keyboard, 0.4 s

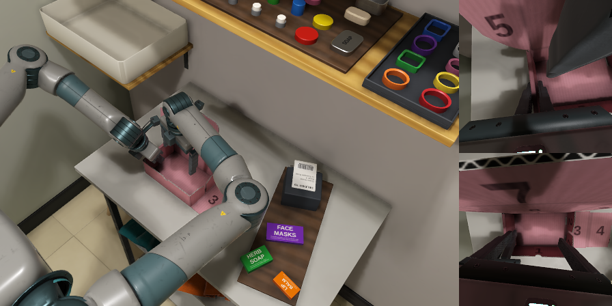R -107 1026 786, -4 99 11, 66 11 -74, 125. L -191 1111 843, 24 91 35, 78 4 -63, 15. Base. Camera 1142, 4 78 62, 100 -6 0

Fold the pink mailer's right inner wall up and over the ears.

R> d40 f2 s60 k2 e17 L> x15
